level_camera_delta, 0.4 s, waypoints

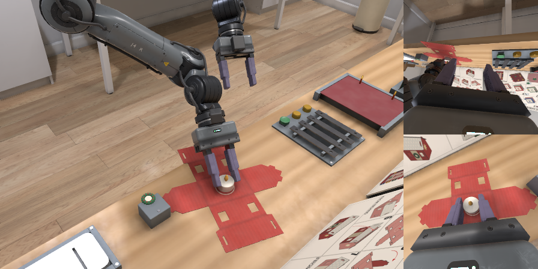R 80 582 511, 28 64 -72, -93 0 -36, 36. L 125 508 789, 19 69 -70, 96 0 27, 64. Base. Camera 1411, 3 66 75, 100 -4 0

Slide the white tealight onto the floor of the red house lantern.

R499504500500500500490 L500500500 B500500500
